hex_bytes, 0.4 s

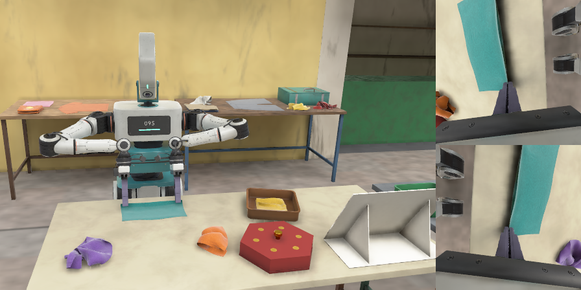R -382 785 1586, 8 94 -33, 21 -34 -92, 2. L -154 784 1637, 8 94 -32, -21 33 92, 2. Base. Camera 1606, 1 30 95, 100 -4 0

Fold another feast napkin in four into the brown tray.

8007F8803800800800E7F80080680D81B7FC800E80800800800
